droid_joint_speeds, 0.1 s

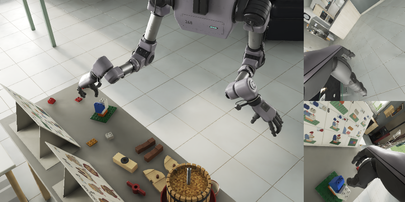R joints 6 15 103 -22 -101 59, 420 -453 159, -15 -5 -99, 37 -93 -1, 47, tips 15 16 124, 23 77 125, 5 78 125, -11 41 66, -27 38 59. L joints -30 -1 125 -41 -94 69, 203 379 111, -18 7 -98, -23 -97 -3, 96, tips 15 12 123, 26 -105 124, 5 -106 125, -16 -106 122, -40 -102 103. Torso joints 496. Base. Camera 1364 515 1212, -64 -41 -65, -50 87 -5

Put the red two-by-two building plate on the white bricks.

[0.00, 0.00, 0.00, 0.00, 0.00, 0.00, 0.49, -0.001, -0.028, 0.010, 0.001, 0.038, 0.010, 0.000, -0.046, -0.020, 0.000, 0.000, 0.000, 0.000, 0.000, 0.000, 0.00, 0.00, 0.00, 0.00, 0.00, 0.00, 0.00, 0.000, 0.000, 0.000, 0.000, 0.000, 0.000, 0.000, 0.000, 0.000, 0.000, 0.000, 0.000, 0.000, 0.000, 0.000, 0.000, 0.000, 0.000, 0.00]
